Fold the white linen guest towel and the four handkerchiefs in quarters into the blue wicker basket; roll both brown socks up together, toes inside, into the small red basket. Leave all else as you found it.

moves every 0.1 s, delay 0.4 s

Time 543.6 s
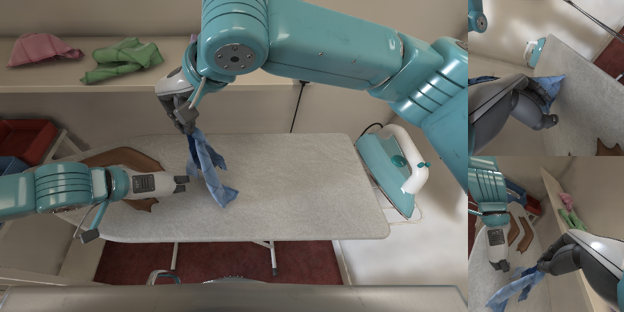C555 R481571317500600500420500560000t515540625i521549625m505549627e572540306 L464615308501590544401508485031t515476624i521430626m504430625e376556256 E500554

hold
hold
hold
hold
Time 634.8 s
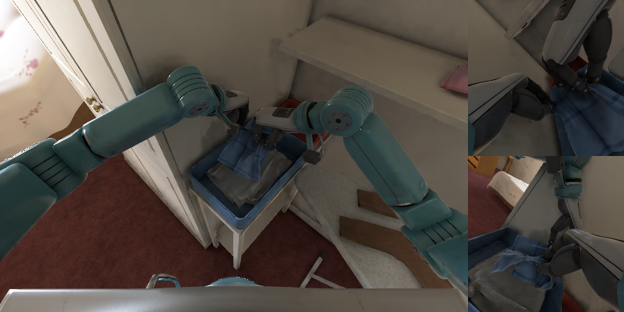C555 R521602334484598512421480558000t515536626i522550625m503550625e594592271 L506602348508599508447512416000t520455623i520442624m505453624e425573293 E500554

R494495484500492500500 L494497483498495501500
R488496483500492500500 L488496483498496501500
R482495481500493500500 L483495482498498502500
R480494480499494500500 L481494480498500502500
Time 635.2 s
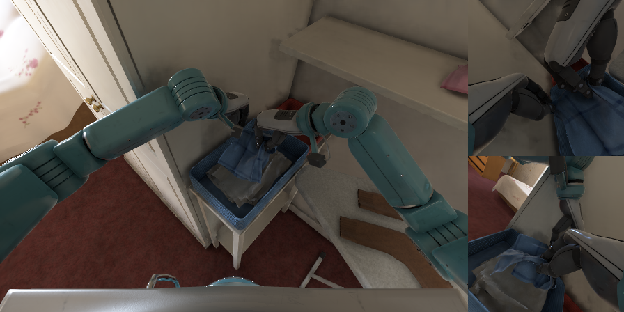C555 R522601330483598511418480554000t515536626i522550625m503550625e596592269 L507601345508599508451511414000t520455623i520442624m505453624e425574293 E500554

R479494479499494500500 L479495479498500502500
R478495478500494500500 L479496479498500502500e479496493
R478496479500494500500 L479496479498500502500
R479497479500494500500 L479497479498500502500
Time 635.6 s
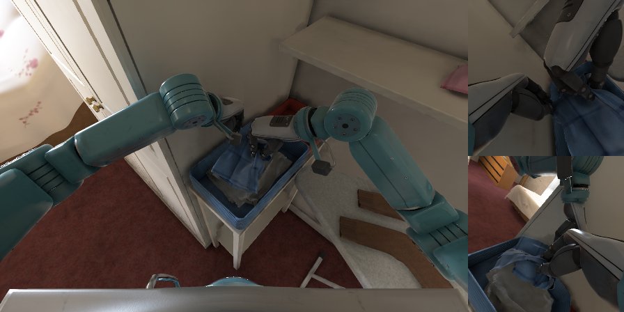C555 R517599323482598509413480544000t516536626i522550625m503550625e595592270 L502599337506600506456508411000t520455623i520442624m505453624e422575291 E500554

R479500480500496500500 L479500480498500502500
R478503481 L478503482
R478507483 L478507483498500501500
R477510485e481510493 L477510485
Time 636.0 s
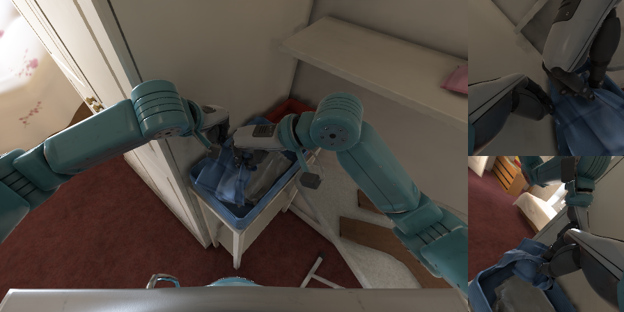C555 R508597313481598507409480536000t516536626i522550625m503550625e591593272 L493597328503600504456505410000t520455623i520442624m505453624e413574288 E500554

R477512486 L477512486499500501500
R478514485 L478514486499500502500
R479515485 L480515486499501501500
R481515486 L481515486
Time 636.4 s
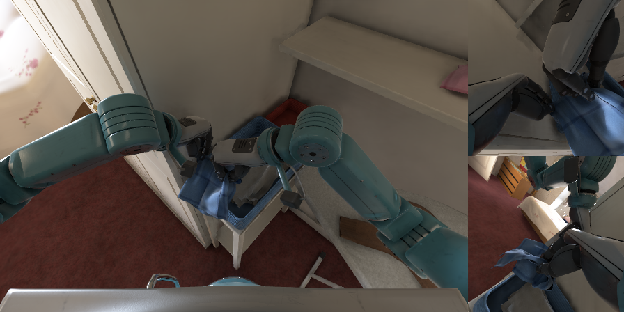C555 R499598306481598507408480533000t516536626i522550625m503550625e584596271 L485598321501600502456503410000t520455623i520442624m505453624e404574282 E500554

R483515487 L483515487
R487514489 L486514489499501500500
R491510492 L490511492
R495507495 L493508494
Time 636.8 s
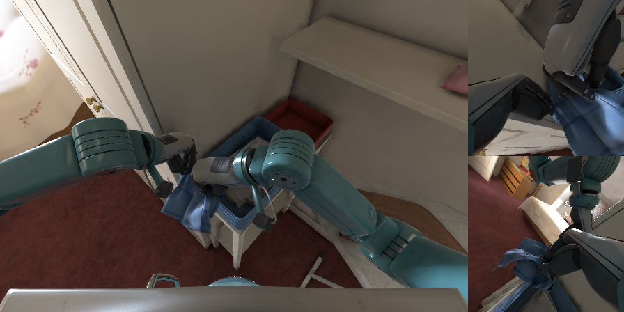C555 R488605299481598506408480533000t516536626i522550626m503550625e577600267 L474605313500600501455500411000t520455623i520442624m505453624e394574272 E500554

L497505497
hold
hold
hold
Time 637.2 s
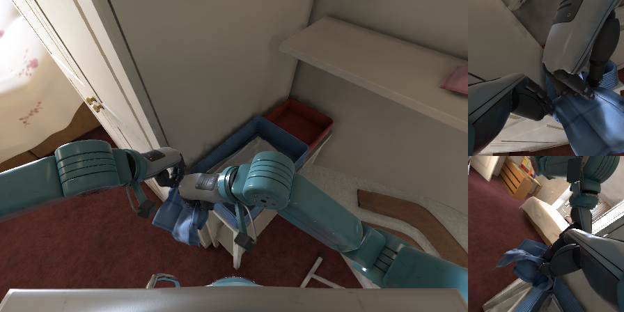C555 R482610294481598507408480533000t516536626i522550626m503550625e573603264 L468610309500600500454500411000t520455623i520442624m505453624e387572264 E500554

hold
hold
hold
hold
R502501502 L502500502501500500500
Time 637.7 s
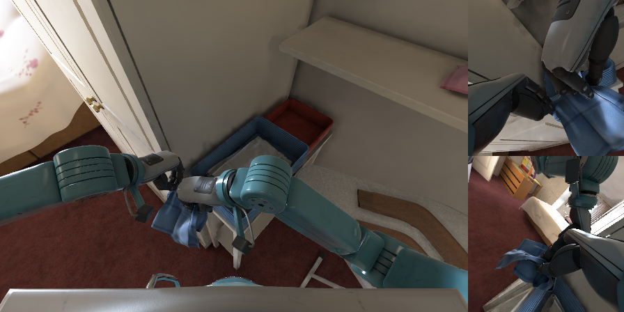C555 R482611294481598506408480533000t516536626i522550626m503550625e573603263 L467612308500600500454500411000t520455623i520442624m505453624e386572263 E500554

R505501505500500501500 L505501505
R508502508501501502500 L508502508
R511503509501501503500 L511503510
R513504511501502503500 L513503511501501499500
R515505513502502503500 L515504513
R516506514502502504500 L515505514501500499500
R516507514501502504500 L515506514502500499500
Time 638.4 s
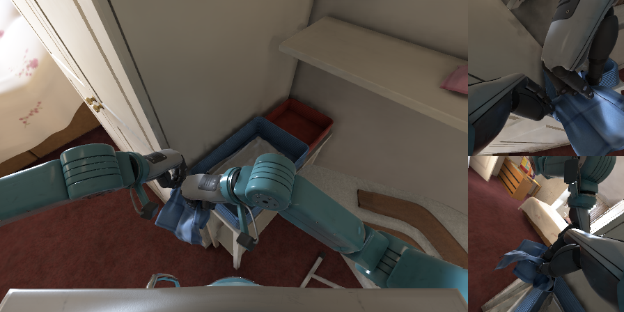C555 R483611295480598507408479533000t516536626i522550626m503550625e576603263 L468612309500600501454501411000t520455623i520442624m505453624e388574265 E500554

R515507513501502504500 L514506514e513505510
R515507513502502504500 L514506514501500499500e513504510
R515508513503502504500 L515507513501500498500e513506508
R515509513502503505500 L514509513502500498500
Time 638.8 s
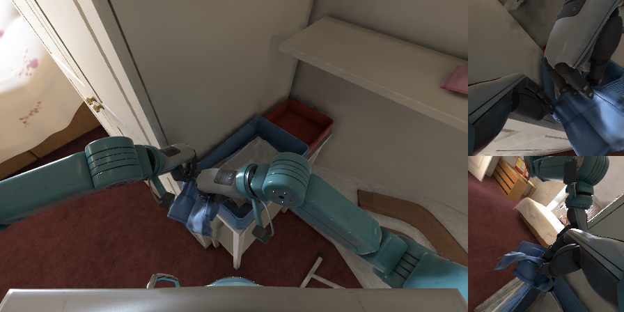C555 R490614301475596510410473535000t516536626i522550626m503550625e583602260 L475614315501600502454502411000t520455623i520442624m505453624e395577269 E500554

R515510513502503505500 L514510513
R515511513502502505500 L514510513501500499500
R515510513502502505500 L514509513502500499500
R515509514503503504500 L514509513502500499500
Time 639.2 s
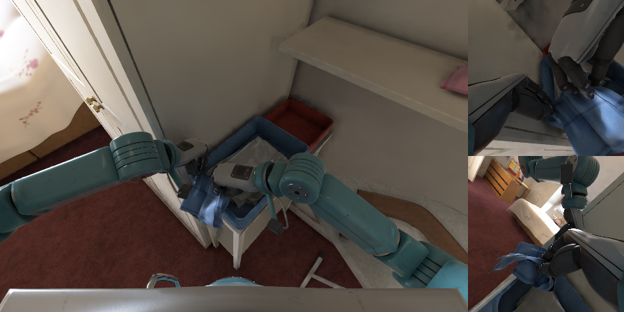C555 R496616306470595513413468537000t516536626i522550626m503550625e591601257 L481616321503600503453504412000t520455623i520442624m505453624e400580273 E500554

R514509513503504504500 L514508513501500499500
R514508513502504504500 L513507514501500499500
R515508514502504503500 L514507514501500499500
R515507515502504503500 L514507514501500499500
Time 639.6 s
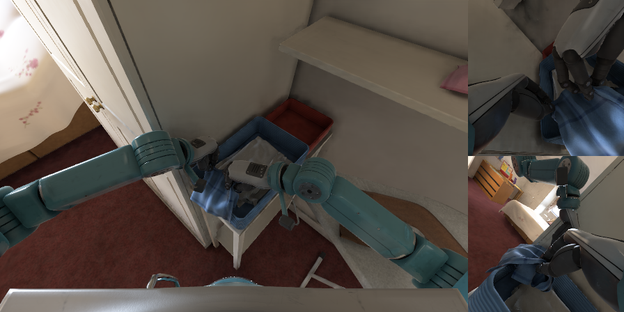C555 R503621313463591517418459539000t516536626i522550626m503550625e597599254 L488621327504600505454507412000t520455623i520442624m505453624e406583276 E500554

R514507514502504504500 L514507515
R514507514502504504500 L514506515501500499500
R515507514502504503500 L514506514
R515506514501504502500 L514506514
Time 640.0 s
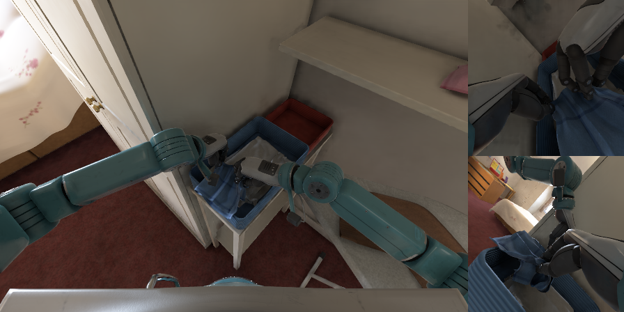C555 R509624319459588523422453542000t516536626i522550626m503550625e601598252 L494624333506600507454508412000t520455623i520442624m505453624e413585278 E500554

R513505513501503501500 L513505513
R511505511501502501500e503497503 L512504511
R508504508 L509503508
R506502506500501501500 L506502506
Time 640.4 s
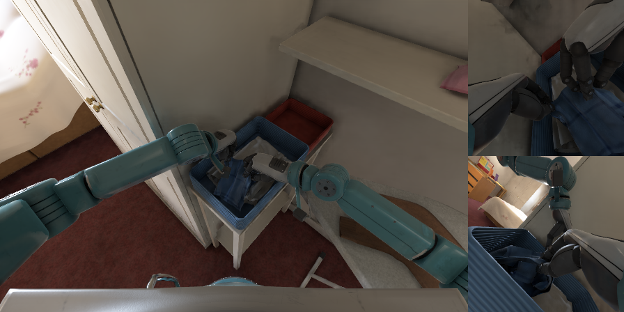C555 R515627325456585528428448545000t516536626i522550626m503550625e605595252 L500627340507600507454510412000t520455623i520442624m505453624e420586281 E500554

R503501503500501500500
hold
hold
hold
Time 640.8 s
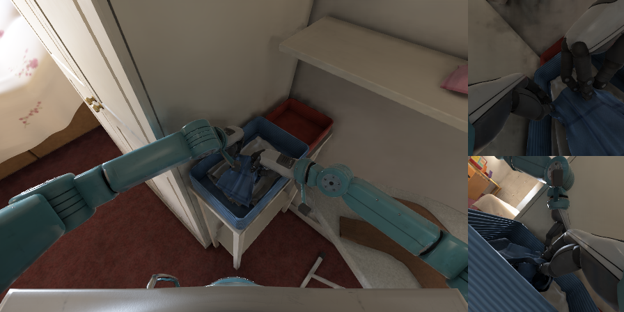C555 R520629330456584530430446547000t515536626i522550626m503550625e607594253 L505629344507600507454510412000t520455623i520442624m505453624e426586284 E500554

R499499501t504537483
R498498501t502528488i498486493m502496497
R498498502t501510495i499500498m501505499
R497498502t500497498i500510500m501512500
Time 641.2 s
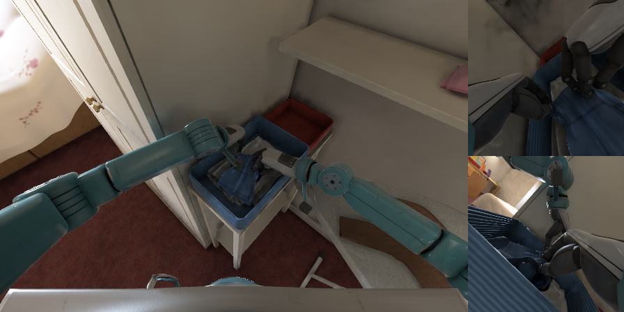C555 R521630331456584531430446548000t516536626i522550626m503550625e607593254 L506629346507599508454510412000t520455623i520442624m505453624e427586284 E500554

R497498502t501494499i502514501m500511501
R498498501t500492500i502512500m500510501
Rt500495501i501505500m500503501
Rt500499500i500499499
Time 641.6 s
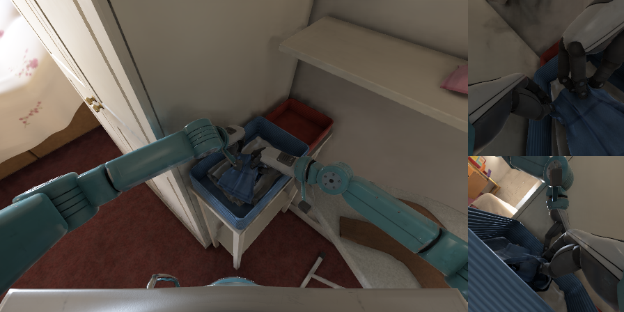C555 R520629332456584531430446548000t515537625i520552625m504553624e606594254 L506629346507599508454510412000t520455623i520442624m505453624e427586284 E500554

R500500500
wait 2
R500501500t500502500i500498500m500496499
R501502499t500504500i500496500m500494499
hold
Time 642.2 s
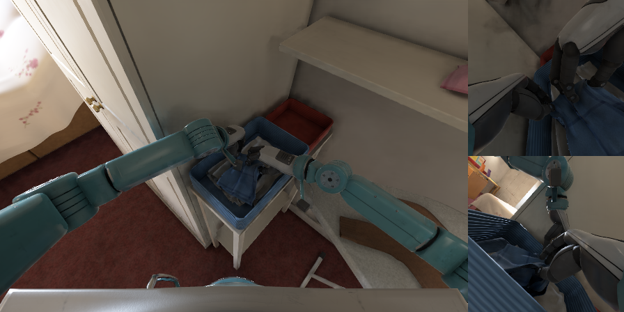C555 R519628332456584531430446548016t515531624i521562625m504563626e605594254 L506629346507599508454510412000t520455623i520442624m505453624e427586284 E500554

R502502499t500504500i500496500m500495500
Rt500504500i500496500m500496500
R501502499i500496500m500496500
Rt500504500i500495500m500495500
Rt500504500i500495500m500495500
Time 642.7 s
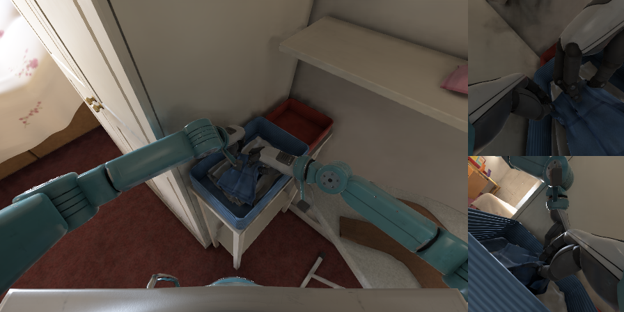C555 R519629332456584531430446548008t515535624i521559625m504557625e606594254 L506629346507599508454510412000t520455623i520442624m505453624e427586284 E500554

Ri500495500m500495500
Rt500506500i500494499m500494500
Rt500502499i500493498
Rt501515495i499490496m501494497
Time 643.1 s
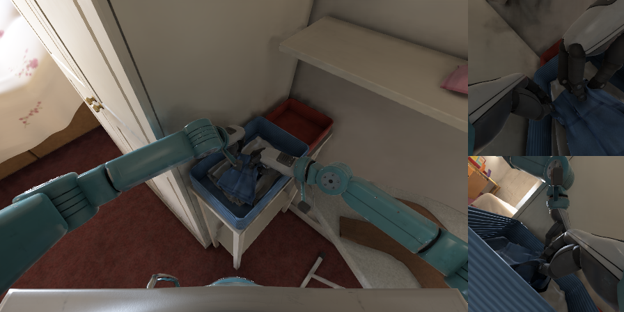C555 R520629332456584530430446548001t516538624i521555625m504553625e606594254 L506629346507599508454510412000t520455623i520442624m505453624e427586284 E500554

Rt502527489i497483493m501490494
Rt503537483i497478489m501487492
Ri495479490
hold
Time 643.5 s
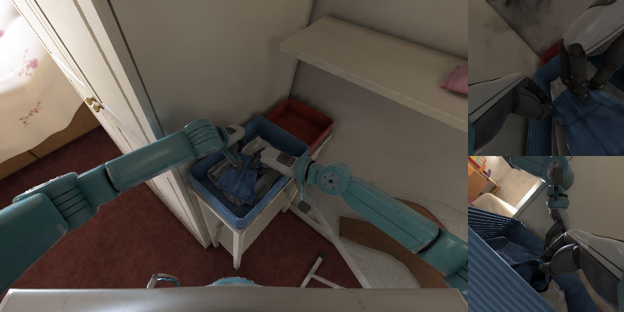C555 R520629332456584530430446548000t516537626i522552626m504550627e606594254 L506629346507599508454510412000t520455623i520442624m505453624e427586284 E500554

Ri495478489
hold
hold
R502500502 L502500502
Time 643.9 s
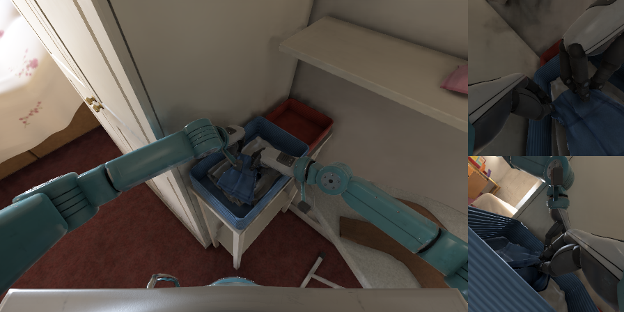C555 R520629332456584531430446548000t516540625i523551626m505548625e606594254 L506629346507599508454510412000t520455623i520442624m505453624e427586284 E500554

R504500504 L503500504
R506500507499501499500 L505500507
R507501509499502498500 L507501509501500499500
R509501511499502498500 L509501511
R510501512498502498500 L510502513501500499500
R511502513498502498500 L511502513
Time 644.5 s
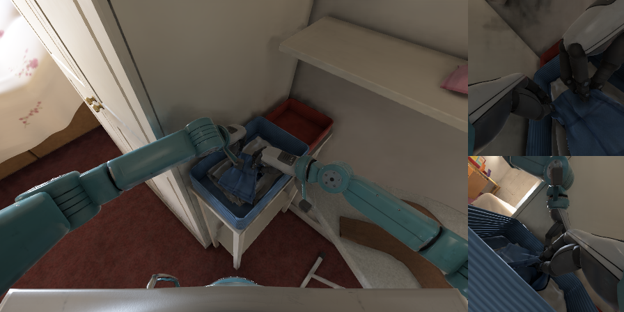C555 R521629332456584531430446548000t516540625i523551626m506548626e606593255 L506629346507599508454510412000t520455623i520442624m505453624e428585285 E500554

R510502513498502498500 L511503513501500499500e513495506
R510503513498502497500 L511503512501500498500e513495506
R510504513498502497500 L510504513
R510505513498502497500 L510505512501500499500
